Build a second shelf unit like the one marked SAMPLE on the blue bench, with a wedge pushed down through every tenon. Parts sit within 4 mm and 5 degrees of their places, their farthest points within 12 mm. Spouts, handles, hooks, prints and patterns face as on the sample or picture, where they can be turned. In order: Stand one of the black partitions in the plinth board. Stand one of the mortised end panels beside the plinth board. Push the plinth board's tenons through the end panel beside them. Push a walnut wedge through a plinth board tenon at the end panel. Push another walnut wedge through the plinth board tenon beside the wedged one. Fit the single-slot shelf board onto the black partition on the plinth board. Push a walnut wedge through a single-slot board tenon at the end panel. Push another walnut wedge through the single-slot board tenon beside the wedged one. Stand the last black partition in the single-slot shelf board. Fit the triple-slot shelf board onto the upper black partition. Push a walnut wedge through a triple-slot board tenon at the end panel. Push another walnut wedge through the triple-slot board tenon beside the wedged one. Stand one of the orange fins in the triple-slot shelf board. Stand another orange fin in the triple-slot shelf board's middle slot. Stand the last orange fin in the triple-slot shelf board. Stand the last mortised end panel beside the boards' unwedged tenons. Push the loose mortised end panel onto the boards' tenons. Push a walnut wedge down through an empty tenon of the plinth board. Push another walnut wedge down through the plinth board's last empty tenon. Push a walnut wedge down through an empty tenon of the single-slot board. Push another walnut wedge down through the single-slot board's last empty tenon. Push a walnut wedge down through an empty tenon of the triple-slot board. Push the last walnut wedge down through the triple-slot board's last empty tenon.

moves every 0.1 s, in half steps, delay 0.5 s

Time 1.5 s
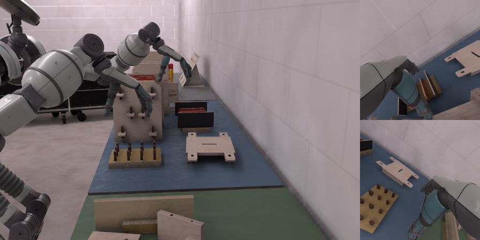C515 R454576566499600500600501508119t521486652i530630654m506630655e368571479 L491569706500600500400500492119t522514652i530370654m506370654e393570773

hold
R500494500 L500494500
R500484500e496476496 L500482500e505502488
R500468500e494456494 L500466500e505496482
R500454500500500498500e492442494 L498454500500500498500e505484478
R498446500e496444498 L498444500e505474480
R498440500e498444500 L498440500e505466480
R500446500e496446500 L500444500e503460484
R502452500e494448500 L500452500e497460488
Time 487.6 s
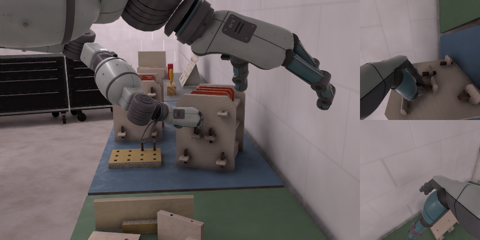C515 R544525397543572555578501438119t521486652i534629654m509630655e393486339 L515592582533542584406516529000t522454652i530433655m509445578e401518617

L506500500499500516500e510482491
L504500500499498514500t508478491i504521491
L504498500497498510500
hold
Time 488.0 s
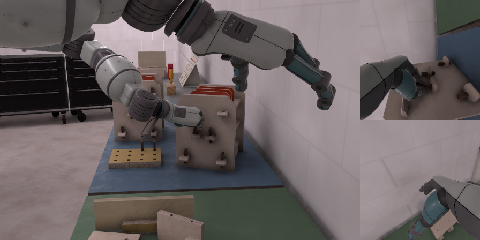C515 R544525397543572555578501438119t521486652i534629654m509630655e393486339 L516593582531546583405511530000t521454652i531433656m509445578e401516617

Lt503479492i504523491
hold
Lt500480493
hold
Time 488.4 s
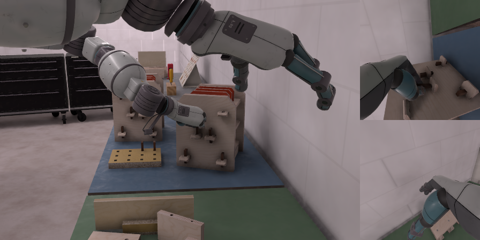C515 R544525397543572555578501438119t521486652i534629654m509630655e393486339 L517592581526549583405501530000t525455653i525432655m509445578e403513616

hold
L500498498t499482494i504521492
L500496498t498484494i504520492
Lt498485495i503518493
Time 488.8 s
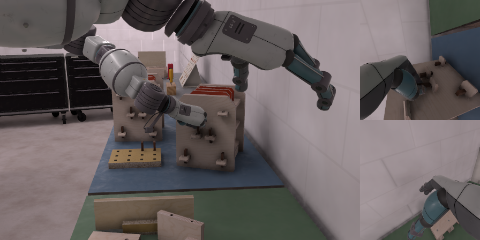C515 R544525397543572555578501438119t521486652i534629654m509630655e393486339 L517593581525550583404499529000t528453652i524431656m509445578e403513616

L500498500t498486495
Lt498487496i502517494
Li502517494
Lt498487496i502516494
hold
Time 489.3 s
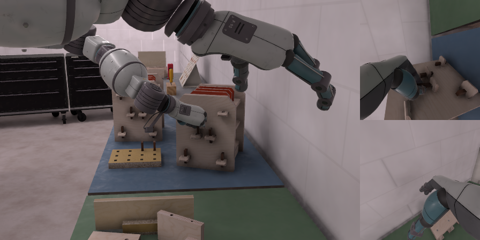C515 R544525397543572555578501438119t521486652i534629654m509630655e393486339 L517592581525550583404499529000t527454653i526431656m509445578e403513615

Lt499487496
hold
Lt499487496
L500500500500502502500
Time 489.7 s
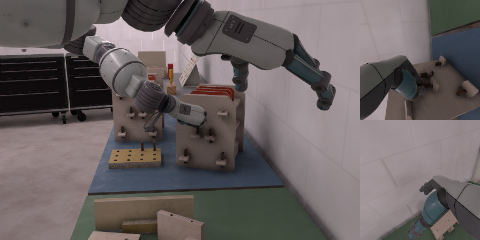C515 R544525397543572555578501438119t521486652i534629654m509630655e393486339 L517592581525550583404499529000t526455653i525431656m509445578e403513616

L500500500500502508500
L500500500499504510500
L500500500497504512500
L500502502497504512500t498487496
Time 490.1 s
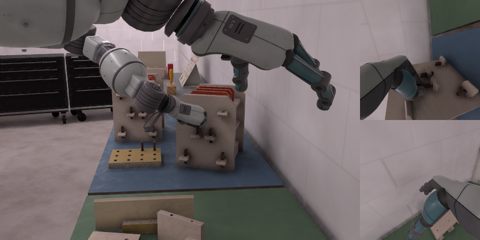C515 R544525397543572555578501438119t521486652i534629654m509630655e393486339 L517592581525550583404499529000t525455653i525431655m509445578e403513616

L502500502497504512500
L500500502497502512500
L500500502497502510500
L502500500498500508500
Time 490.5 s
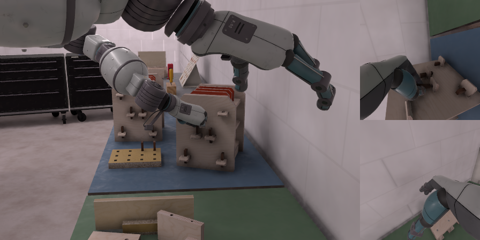C515 R544525397543572555578501438119t521486652i534629654m509630655e393486339 L517592581524551582405495531000t525455653i525431655m509445578e403512616

L502502500500500506500
L500500500500500504500
L500502500500500504500
hold
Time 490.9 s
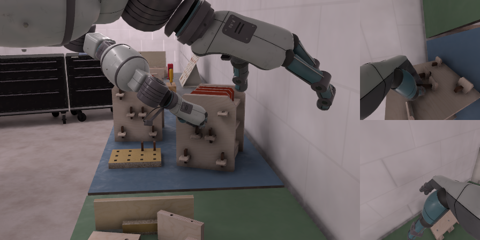C515 R544525397543572555578501438119t521486652i534629654m509630655e393486339 L517592581522554581407488533000t523455653i525431655m509445578e403510616

hold
hold
hold
L504502500498488500500t498486495i503516494
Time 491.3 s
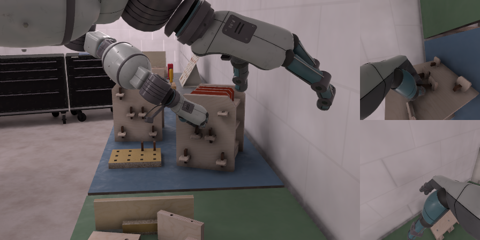C515 R544525397543572555578501437119t521486652i534629654m509630655e393486339 L517592581520556581407484534000t523455653i525431655m509445578e403509616

L506502498494478500500e519502477
L506504496
L506502498498494500500
L504502500
L504502498500500498500
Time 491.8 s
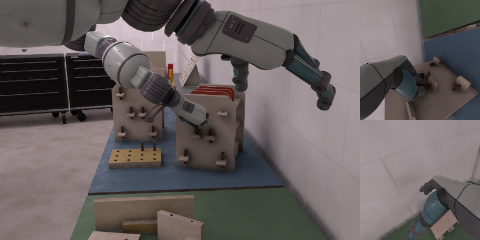C515 R544525397543572555578501438119t521486652i534629654m509630655e393486339 L517593581519556581407483534000t523455653i525431655m509445578e404509615

L502502498498500496500
L502502498498500492500
L498500502495500486500
L490502501495500480500
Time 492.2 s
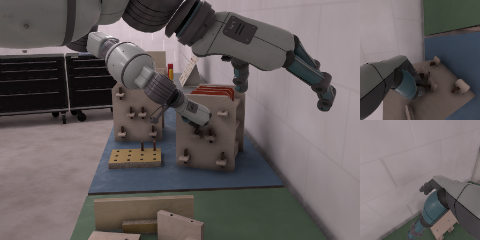C515 R544526397543572555578501437119t521486652i534629654m509630655e393486339 L518593581511558581405484525000t522455653i525431655m509445578e406510612

L488502505493500478500
L488504505495500480500
L490504505495500482500
L490506503497500486500
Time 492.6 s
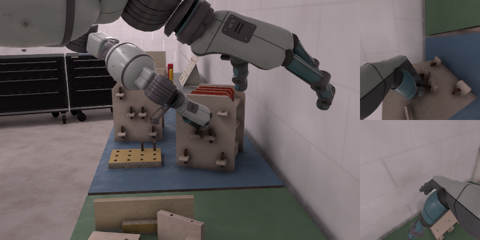C515 R544525397543572555578501438119t521486652i534629654m509630655e393486339 L519594581513559580404488525000t521455653i525431655m509445578e406511613

L492508502498500492500
hold
L498506504500500500500t503487496
hold
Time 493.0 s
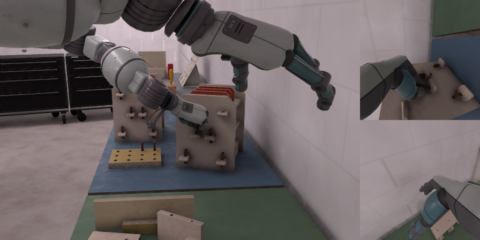C515 R544525397543572555578501438119t521486652i534629654m509630655e393486339 L517594581520560578403501525000t521455653i525431655m509445578e402514617

hold
hold
L498498502t505487496e500490500
L498490500498498500500
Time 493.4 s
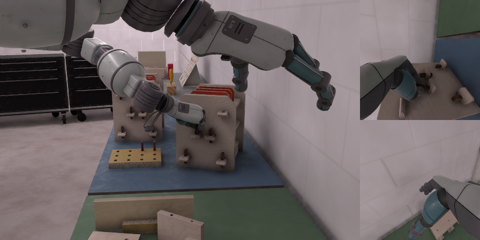C515 R544525397543572555578501438119t521486652i534629654m509630655e393486339 L516594581525559576403509525000t519454652i525431655m509445578e400515619

L500488500494496496500
L500492502490496492500
L498496504491496488500
L496498504491498486500
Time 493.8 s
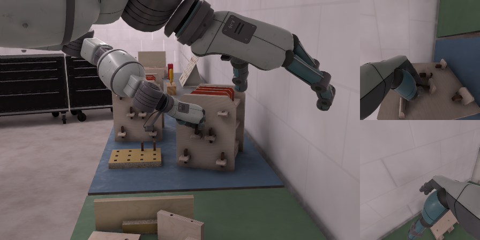C515 R544525397543572555578501438119t521486652i534629654m509630655e393486339 L516594581525560576404509525000t519454652i525431655m509445578e400515619

L494500502491500486500
L494500504493502486500
L494500506493502486500
L494502504493502486500
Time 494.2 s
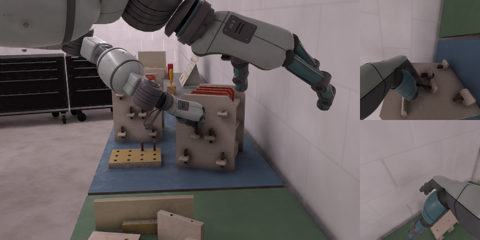C515 R544525397543572555578501438119t521486652i534629654m509630655e393486339 L516592581525562575403512522000t521455653i525431655m509445578e399515620

L496502504493500488500
L496500504495500490500
hold
hold
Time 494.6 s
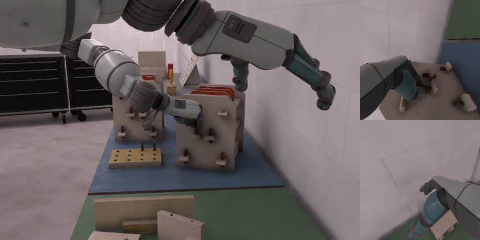C515 R544525397543572555578501438119t521486652i534629654m509630655e393486339 L515592582531563571405523521000t521455653i525431655m509445578e396517623

hold
L504504498500496496500t505486495e510500493
L504506498498492494500
L504506498498492494500
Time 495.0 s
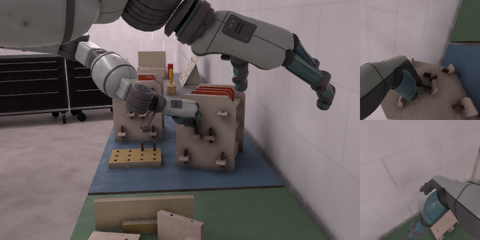C515 R544525397543572555578501438119t521486652i534629654m509630655e393486339 L514592583537564567408533520000t521455653i525431655m509445578e392519626

L502504502
L500504502
L498506502
L496504500
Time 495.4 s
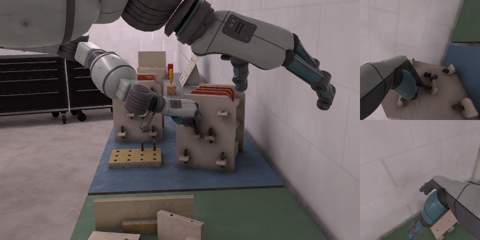C515 R544525397543572555578501438119t521486652i534629654m509630655e393486339 L514592583537564568408534519000t521455653i525431655m509445578e393519625

L496504500
L496502502
L496504502500500502500
L498504500502500506500
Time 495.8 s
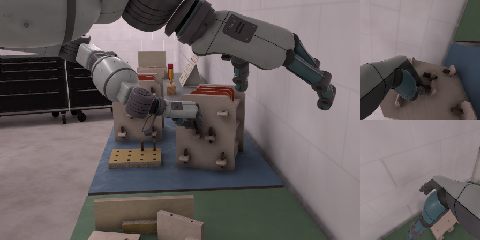C515 R544525397543572555578501437119t521486652i534629654m509630655e393486339 L515593582537563568408537515000t522455652i525432655m509445578e394521624

L502504498503500510500
L506506498503500514500
L508506498503500514500
L508508496503500514500
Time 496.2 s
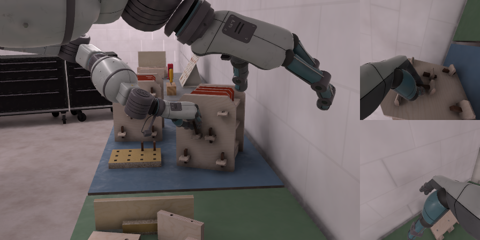C515 R544525397543572555578501438119t521486652i534629654m509630655e393486339 L514594583537563568408537515000t522455652i525431655m509445578e394521624

L508510496503500512500
hold
L504510500500500504500
hold
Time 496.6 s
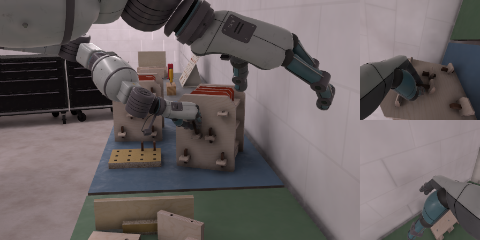C515 R544525397543572555578501438119t521486652i534629654m509630655e393486339 L514594583533564570406531516000t522455652i525431655m509445578e395520623

Lt506487496
hold
hold
L502506500500502502500
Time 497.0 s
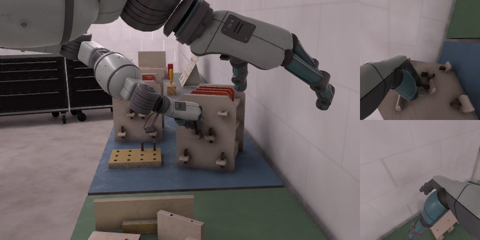C515 R543525397543572555578501437119t521486652i534629654m509630655e393486339 L515594582529564571404524517000t521455652i525431655m509445578e397519621

L500504502500504502500
L498502502
L498502504498504500500
L498502502
